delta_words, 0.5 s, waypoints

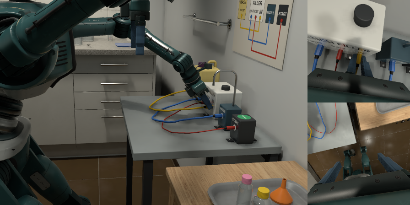R -41 124 866, 0 100 0, 17 0 -99, 110. L 234 397 1218, 56 82 11, 19 0 -98, 14. Base. Camera 452, 1 31 95, 100 -4 0

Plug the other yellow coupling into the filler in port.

R right 0 L up 1 tipaway 0 open 19 B500500500
